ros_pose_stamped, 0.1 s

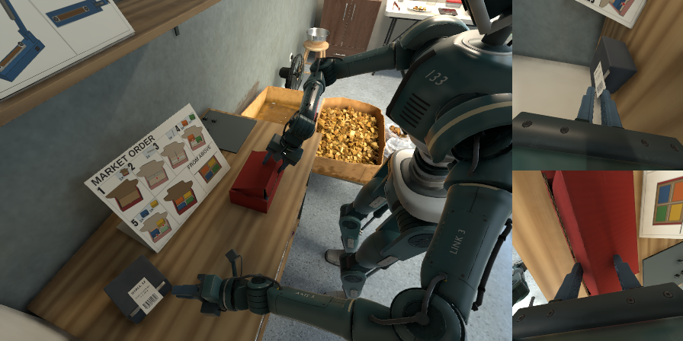R 460 17 110, 39 -6 -92, 91 -13 39, 51. L 606 484 111, 95 9 -30, -30 -4 -95, 12. Base. Camera 380 626 752, 15 -66 -74, -98 -22 -1
right_pose: {position: {x: 0.4600, y: 0.0170, z: 0.1104}, orientation: {x: 0.739, y: 0.643, z: 0.129, w: 0.153}}
right_gripper: {position: 0.0511}
left_pose: {position: {x: 0.6060, y: 0.4840, z: 0.1110}, orientation: {x: -0.601, y: 0.537, z: -0.400, w: 0.435}}
left_gripper: {position: 0.0125}
base: {forward: 0.0000, left: 0.0000, turn_left: 0.000}

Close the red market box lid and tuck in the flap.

right_pose: {position: {x: 0.4561, y: 0.0176, z: 0.1072}, orientation: {x: 0.745, y: 0.648, z: 0.102, w: 0.120}}
right_gripper: {position: 0.0498}
left_pose: {position: {x: 0.6063, y: 0.4841, z: 0.1108}, orientation: {x: -0.601, y: 0.537, z: -0.400, w: 0.435}}
base: {forward: 0.0000, left: 0.0001, turn_left: 0.000}
